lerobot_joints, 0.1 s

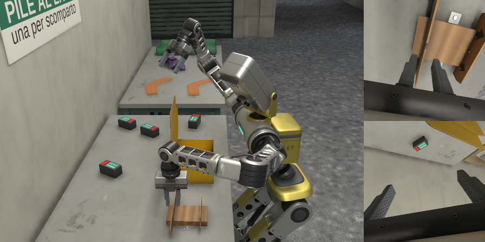R joints 138 44 -73 84 -69 103 -156, 400 -190 437, 56 32 -77, -50 87 0, 110. L joints 128 58 -121 102 -71 88 -61, 429 305 88, 0 0 -100, -99 16 0, 26. Torso joints 268. Base. Camera 459 1403 933, -6 -90 -43, -100 8 -4
{"right_j1.pos": 137.9, "right_j2.pos": 44.3, "right_j3.pos": -72.5, "right_j4.pos": 84.2, "right_j5.pos": -69.4, "right_j6.pos": 103.1, "right_j7.pos": -156.2, "right_grip.pos": 100, "left_j1.pos": 127.9, "left_j2.pos": 58.5, "left_j3.pos": -121.3, "left_j4.pos": 101.9, "left_j5.pos": -71.1, "left_j6.pos": 88.4, "left_j7.pos": -61.2, "left_grip.pos": 24, "t1.pos": 268.1, "forward.pos": 0.0, "left.pos": 0.0, "turn_left.pos": 0.0}

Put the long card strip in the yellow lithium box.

{"right_j1.pos": 138.0, "right_j2.pos": 44.2, "right_j3.pos": -72.5, "right_j4.pos": 83.9, "right_j5.pos": -69.4, "right_j6.pos": 103.2, "right_j7.pos": -156.3, "right_grip.pos": 100, "left_j1.pos": 129.3, "left_j2.pos": 58.2, "left_j3.pos": -123.4, "left_j4.pos": 102.2, "left_j5.pos": -70.6, "left_j6.pos": 87.2, "left_j7.pos": -61.4, "left_grip.pos": 24, "t1.pos": 266.9, "forward.pos": -0.2, "left.pos": 0.0, "turn_left.pos": 0.0}
